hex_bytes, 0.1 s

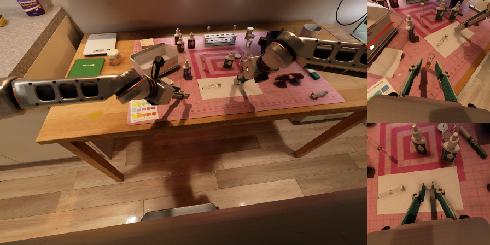R 257 470 549, -11 85 52, 98 0 22, 24. L -12 451 453, 52 64 56, 74 0 -67, 42. Camera 503, 0 83 56, 100 0 0

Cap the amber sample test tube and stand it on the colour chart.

7FE7FF81E800800800D4A8017F4816800800800B54
